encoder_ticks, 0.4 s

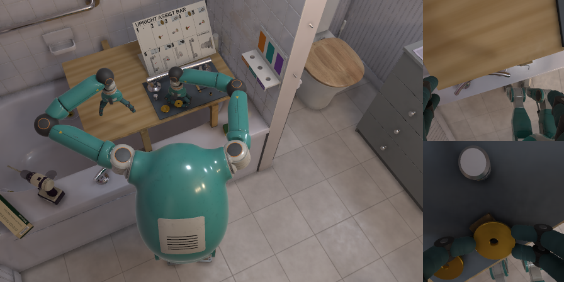R joints 123 37 -81 83 -84 86 -5, 537 13 824, 1 0 -100, -21 -98 -1, 36, tips 0 -27 129, 12 26 130, -12 26 130. L joints 127 99 -69 123 -64 100 -34, 398 292 973, 0 0 -100, 1 -100 0, 126, tips 0 75 145, 12 -74 147, -12 -74 147. Torso joints 339. Base. Camera -623 -63 2329, 52 -5 -85, -6 -100 2
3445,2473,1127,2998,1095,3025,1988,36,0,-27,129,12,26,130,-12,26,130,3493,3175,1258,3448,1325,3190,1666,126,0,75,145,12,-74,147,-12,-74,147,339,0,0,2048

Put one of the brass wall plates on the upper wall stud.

3474,2603,1176,3074,1164,3091,1908,21,0,-15,124,12,17,127,-12,17,127,3491,3175,1257,3449,1324,3188,1667,126,0,75,145,12,-74,147,-12,-74,147,340,0,0,2048
